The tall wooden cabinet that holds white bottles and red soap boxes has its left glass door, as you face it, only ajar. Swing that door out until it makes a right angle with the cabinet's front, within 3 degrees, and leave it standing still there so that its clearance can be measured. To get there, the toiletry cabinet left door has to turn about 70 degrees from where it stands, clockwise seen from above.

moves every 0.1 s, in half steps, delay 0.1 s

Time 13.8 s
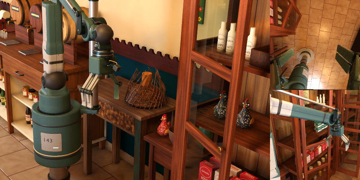C520 R470669671501600491433494426164e391545809

hold
R506500497499498497500
R516500491497496494488
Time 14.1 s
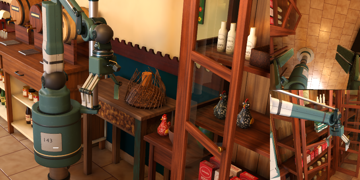C520 R470669671501600491433494426164e391545809

R527500483492492489500
R538500475488486484485
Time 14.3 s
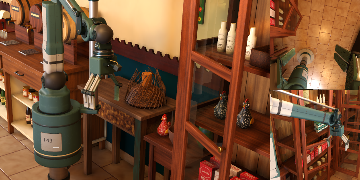C520 R472669669504599489434494425152e391545809

R551500469486482479500
R564502462484480475487
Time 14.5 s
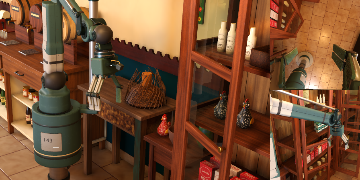C520 R477669666511598485439495421139e391545809

R574502456485478474500
R579502454485474474487
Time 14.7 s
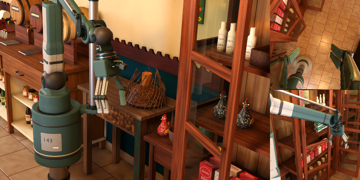C520 R485670662520596481445496417127e392545807

R584504450485472474500
R589504450488472473487
